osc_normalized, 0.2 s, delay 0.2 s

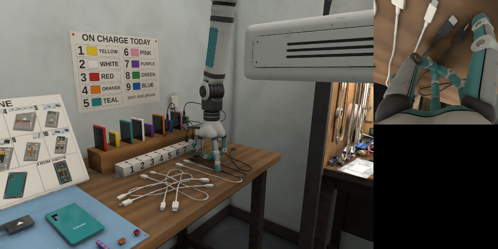R 488 -149 16, 0 0 -100, -38 -93 0, 0, tips 0 -6 134, 97 -31 141, 6 5 134, -5 6 134, -99 -32 140. Base. Camera -32 560 354, 65 -72 -23, -74 -67 -1

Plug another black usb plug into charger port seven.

[0.000, 0.000, 0.000, 0.000, 0.000, 0.000, 0.94, 0.000, 0.000, 0.000, -0.007, 0.004, 0.004, 0.000, 0.000, 0.000, 0.000, 0.000, 0.000, 0.014, 0.005, 0.005, 0.000, 0.000, 0.000]
